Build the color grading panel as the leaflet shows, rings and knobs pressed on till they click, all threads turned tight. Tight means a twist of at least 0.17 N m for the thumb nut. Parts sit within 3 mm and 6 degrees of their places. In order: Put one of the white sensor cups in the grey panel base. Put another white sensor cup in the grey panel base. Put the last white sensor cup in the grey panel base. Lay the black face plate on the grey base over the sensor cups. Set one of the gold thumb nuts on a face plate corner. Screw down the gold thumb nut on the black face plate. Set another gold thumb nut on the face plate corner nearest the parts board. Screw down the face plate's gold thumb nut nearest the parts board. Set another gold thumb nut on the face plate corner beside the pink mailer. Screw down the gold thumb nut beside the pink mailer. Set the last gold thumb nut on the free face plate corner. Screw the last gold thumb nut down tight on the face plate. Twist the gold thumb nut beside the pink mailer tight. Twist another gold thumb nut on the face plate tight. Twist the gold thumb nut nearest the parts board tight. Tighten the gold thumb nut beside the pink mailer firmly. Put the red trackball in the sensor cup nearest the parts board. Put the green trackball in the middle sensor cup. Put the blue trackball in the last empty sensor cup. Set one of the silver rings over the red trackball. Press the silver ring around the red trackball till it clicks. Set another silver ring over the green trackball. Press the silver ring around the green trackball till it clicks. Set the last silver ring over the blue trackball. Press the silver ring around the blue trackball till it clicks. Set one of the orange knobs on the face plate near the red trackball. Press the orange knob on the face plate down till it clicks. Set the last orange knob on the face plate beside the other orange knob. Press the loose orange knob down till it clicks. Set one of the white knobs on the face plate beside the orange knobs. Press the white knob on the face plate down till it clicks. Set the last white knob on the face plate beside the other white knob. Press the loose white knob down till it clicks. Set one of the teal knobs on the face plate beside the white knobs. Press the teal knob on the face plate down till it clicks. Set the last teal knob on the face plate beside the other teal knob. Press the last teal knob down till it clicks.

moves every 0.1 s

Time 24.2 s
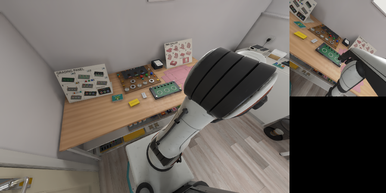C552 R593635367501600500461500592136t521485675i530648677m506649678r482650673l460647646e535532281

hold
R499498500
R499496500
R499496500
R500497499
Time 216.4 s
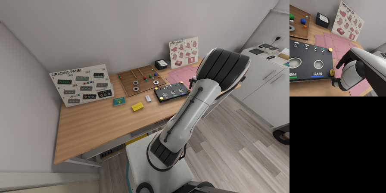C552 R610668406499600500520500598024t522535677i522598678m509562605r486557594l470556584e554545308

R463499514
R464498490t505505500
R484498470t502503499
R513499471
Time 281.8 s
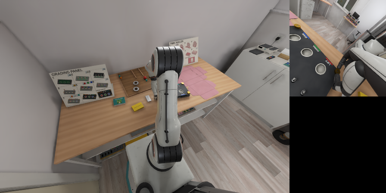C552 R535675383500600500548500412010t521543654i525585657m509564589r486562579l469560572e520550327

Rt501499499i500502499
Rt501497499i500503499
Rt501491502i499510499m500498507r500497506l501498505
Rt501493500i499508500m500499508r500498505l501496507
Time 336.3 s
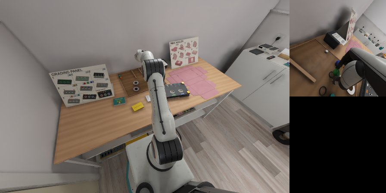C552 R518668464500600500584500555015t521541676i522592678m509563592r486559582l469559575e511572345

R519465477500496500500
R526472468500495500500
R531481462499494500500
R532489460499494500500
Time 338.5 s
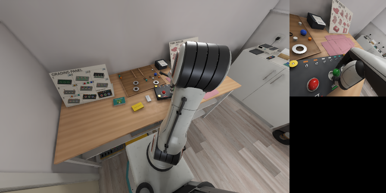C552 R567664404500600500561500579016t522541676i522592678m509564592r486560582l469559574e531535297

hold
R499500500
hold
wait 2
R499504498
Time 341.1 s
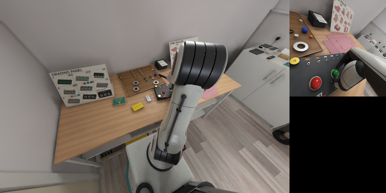C552 R566669404500600500561500579023t521535677i521598678m509561605r486558593l469556583e531536300

R498488502t500499500i500499500r500499501l501499501
R494480511500498500500i500501500
R488476522500497500500
R483478535500495500500
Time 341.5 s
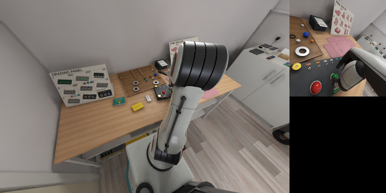C552 R564661409500600500560500580024t521535677i522599678m509562605r486557594l470555584e530535298

R478484544500492501500
R477492548500491501500
R477496548500491500500
R476498550501491500500
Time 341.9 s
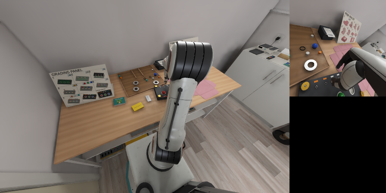C552 R554657429500600499549501587024t521535677i522599678m509562605r486557594l470555584e530540310

R476499549502492500500
R477499549502492501500
R477500549501492501500
R477502549502491500500
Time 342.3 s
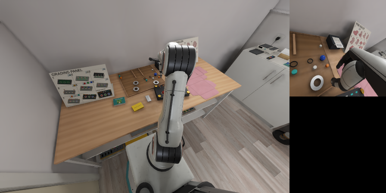C552 R543657451500600498538502592025t521535677i522599678m509562605r486557594l470555584e529549325

R478506547502491500500
R480512543502492501500
R484519536502492501500
R489520524502493500500
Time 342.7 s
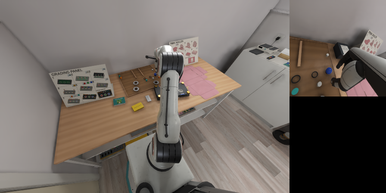C552 R534662469500600498525502597025t521535677i522599678m509562605r486557594l470555584e527562340

R495517511502495500500
R499509502
R501503499502499501500
hold
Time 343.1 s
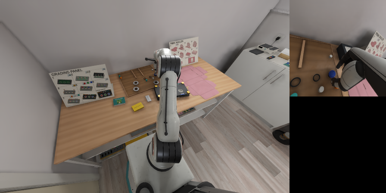C552 R533667472500600500520501598025t521535677i522599678m509562605r486557594l470555584e527566343

R501500499
hold
hold
hold
hold
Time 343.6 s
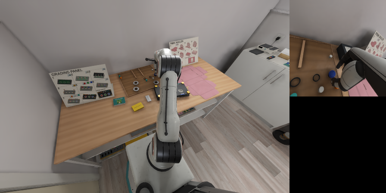C552 R533667472499600500520500598025t521535677i522599678m509562605r486557594l470555584e528566342

hold
R500498499
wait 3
R498502499
R497506500
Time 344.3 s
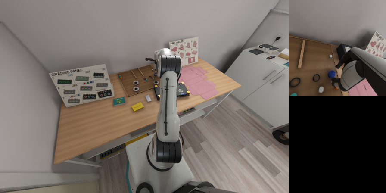C552 R533668473499600500520500598025t521535677i522599678m509562605r486557594l470555584e528566343

R497511500500501499500
R498513500
R498512499
R499509499
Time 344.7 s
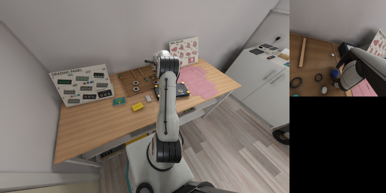C552 R532673473500600500521500598025t521535677i522599678m509562605r486557594l470555584e527568344

R500504499
hold
hold
Rt501503500i500497500
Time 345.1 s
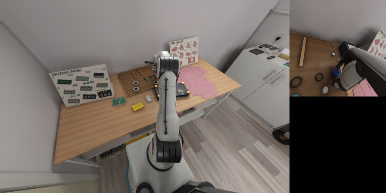C552 R532675473500600500521500598024t521535677i522599678m509562605r486557594l470555584e527569345

Rt500509500i500491500
Rt500512500i500487500
Rt500501499i500497499
Rt501503498i501497498m500500498r500500497l500500498
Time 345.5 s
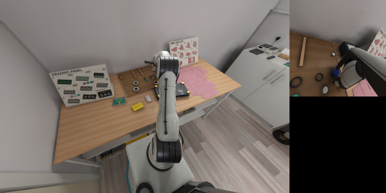C552 R532674473500600500521500598016t521540677i522592678m509562605r486557594l470555584e527569345

Rt501505498i501496498m500500495r500500496l501500496
Rt500506499r500500496l501501496
Rm500500495r500500496l501501496
Rm500500496r500500496l501501497
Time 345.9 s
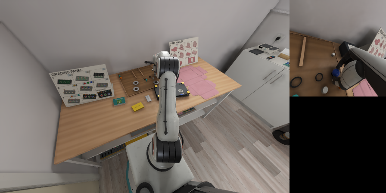C552 R532675473500600500521500598015t521541676i522592678m509562599r486557588l470556579e527569345

Rt501505499i500495499m500500496r500501496l500501497
Rm500500496r500501496l500501497
R500498499m500500496r500501496l500501497
R500492498
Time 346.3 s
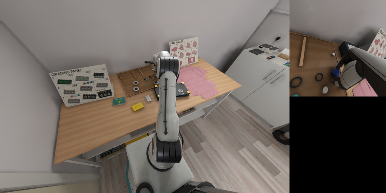C552 R532674473500600500521500598015t522541676i522592678m509562593r486558583l470558575e527569345

R501485497m500501497r499502498l500501499
R506473492
R512465484500499500500
R521465474
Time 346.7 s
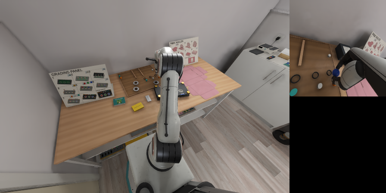C552 R536662468501600501520499598016t522541676i522592678m509563591r486559582l469559574e528562339

R529472465500498500500
R533483459499498500500
R535491457499498500500
R535497457499498501500
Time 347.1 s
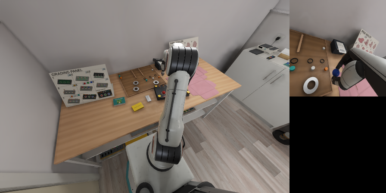C552 R550656451501600501518498598016t522541676i522592678m509563591r486559582l469559574e533550326

R536499457499498501500
R536500456498498500500
R536500456498498500500
R536500456499497501500
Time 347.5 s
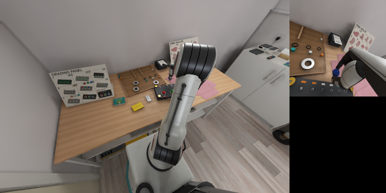C552 R565656433500600501515499599016t522541676i522592678m509563591r486559582l469559574e537543314

R536500457
R536501457499498500500
R534504458499498500500
R532509460499498500500
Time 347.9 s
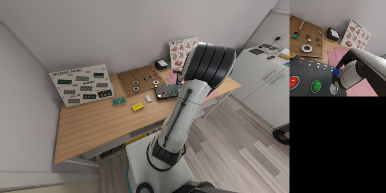C552 R581657415500600501512499599016t522541676i522592678m509563591r486559582l469559574e541539305

R527514466499498500500
R518515478499498500500
R508513490
R502508496
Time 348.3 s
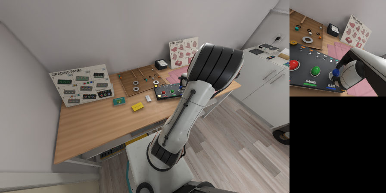C552 R587663407500600501509499600016t522541676i522592678m509563591r486559582l469559574e544539303

hold
hold
R499499500
hold
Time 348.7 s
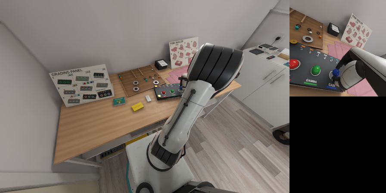C552 R587664407500600500510500600016t522541676i522592678m509563591r486559582l469559574e544539303

hold
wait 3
R499500499t499505499r500501499
hold
hold
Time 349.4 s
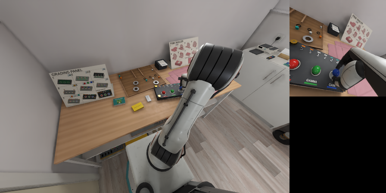C552 R587664407500600500509500600016t521541676i522592678m509563591r486560582l469559574e544539303

hold
R501503499
R503508499
R502510499
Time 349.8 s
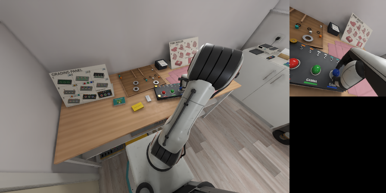C552 R588666407500600500509500600016t520541676i522592678m509563591r486560582l469559574e545540304

R501510499t501504499i501496499
Rt500501500i500499500
R500501499t500499500i500501500
Rt500499500
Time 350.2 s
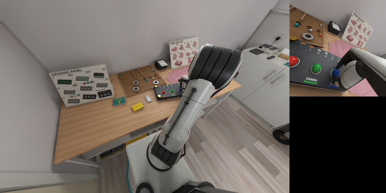C552 R588669407500600500509500600017t520540676i522593678m509563591r486560582l469559574e546540305

Rt500498500i500502500
Rt500498500i500503500
Rt500498500i500503500
Rt500498500i500503500
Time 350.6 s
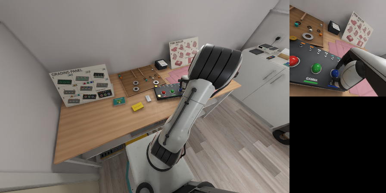C552 R588669407500600500509500600021t520537676i522596678m509563591r486560582l469559574e546540305

Ri500501500
hold
hold
hold
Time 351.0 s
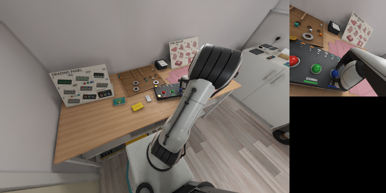C552 R588669407500600500509500600022t520536676i522597678m509563591r486560582l469559574e546540305

hold
R498493500
R495485501500499500500t501497500i500502500m500500502r501499501l500500501
R484476504t501491500i500508500m500499507r501497504l500497504
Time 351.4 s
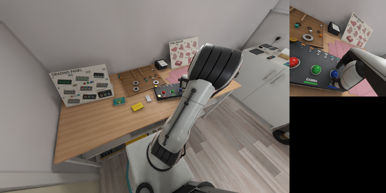C552 R587666407500600500509500600023t520536676i522597678m509563592r486560582l469559574e545540304

R470474508500498500500t501487500i500513500m500500509r501496505l500497505
R457478511500496500500m500500508r499499508l500499503
R450485514500495500500m499500507r499500506l501500502
R447493515500495500500r499501505l501500502
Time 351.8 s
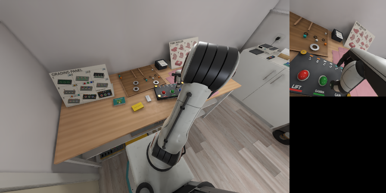C552 R571657412500600501504499600042t521523676i522610678m509562603r486557590l469556579e538537300

R445497516500495500500r500500503l501500502
R446499515500495501500m500500501l500500502
R446499515500495501500l500500503
R446499515500495501500
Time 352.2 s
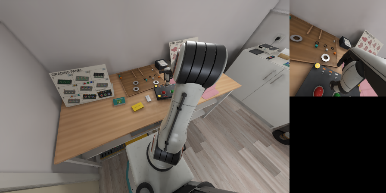C552 R547656419501600500497500600042t521523676i522610678m508562605r486557593l469556582e532536302

R447499515501495501500l501500502
R446499516501495501500
R446499515501495501500
R446499515500495501500
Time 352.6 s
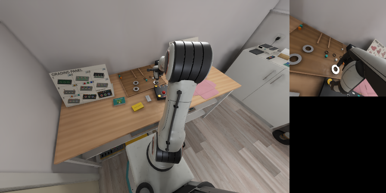C552 R524656426501600500489500599042t521523676i522610678m508562605r486557593l470556584e527538306

R446499515500495501500
R446499516501495501500
R446500516501495501500
R446503515501495500500
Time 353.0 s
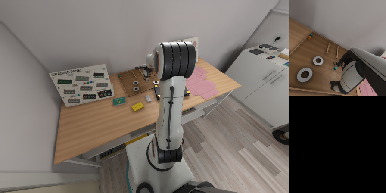C552 R500656433501600500482500598042t521523676i522610678m508562605r486557593l470556584e521541312

R449507514501495501500
R455514512501495501500
R463520510501495501500
R477520506501496501500
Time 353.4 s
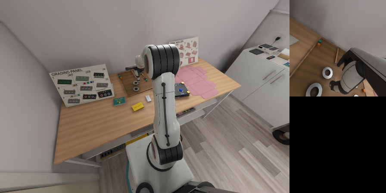C552 R481662439501600500474500597042t521523676i522610678m508562605r486557593l470556584e514546321

R491515503
R500508500501499502500
hold
hold
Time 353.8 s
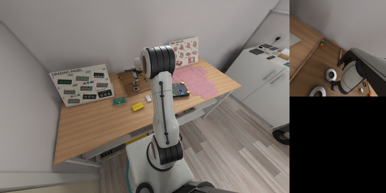C552 R478667439500600501472499596042t521523676i522610678m508562605r486557593l470556584e513548323

hold
hold
hold
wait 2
R502500499
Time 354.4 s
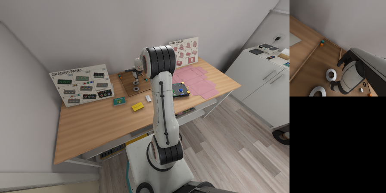C552 R478667439499600501472499596042t521523676i522610678m508562605r486557593l470556584e513548323

hold
R501499500
hold
R500500499
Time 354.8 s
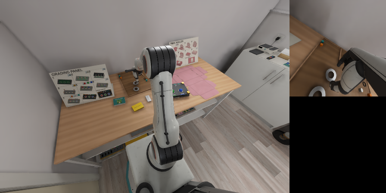C552 R478667440500600501472499596042t521523676i522610678m508562605r486557593l470556584e513548323

R499504498
R498509498
R498514499
R498517499
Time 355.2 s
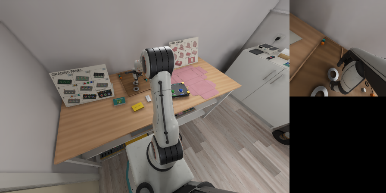C552 R478672439500600501472499596042t521523676i522610678m508562605r486557593l470556584e512550325

R499515499
R500512499501500499500
hold
R500501499
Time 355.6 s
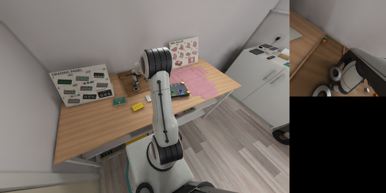C552 R477676439500600501472499596042t521523676i522610678m508562605r486557593l470556584e511551327

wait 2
Rt500504500i500498500
Rt500509500i500492500
Rt500513500i500489500
Rt500512500i500489500
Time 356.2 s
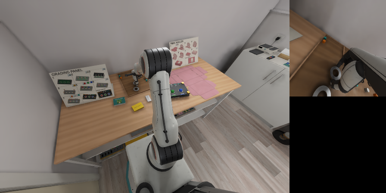C552 R477676439500600501472499596032t521530677i522605678m509562605r486557593l470556584e511551327

Rt500499500i500499500
Rt500502499i500496499m500500497r500501497l500500498
Rm500500495r500500496l500500496
Rt500506499i500494499r500500496
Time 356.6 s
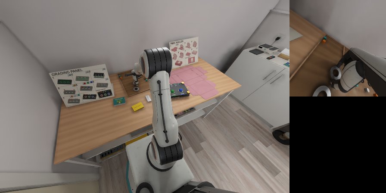C552 R477676439500600501472499596032t521530676i521604678m509562601r486557590l470556581e511551327

Rm500500495r500500496l501501496
Rm500500496r500500496l501501497
Rm500500496r500501497l500501497
hold
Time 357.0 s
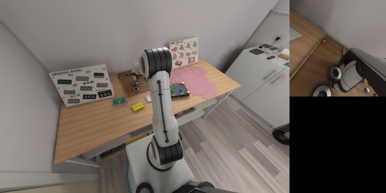C552 R477676439500600501472499596032t521530676i521604678m509562596r486558586l470557577e511551327

Rm500501498r499502498l500501498
hold
R501499499
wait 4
R501493499
R501485499
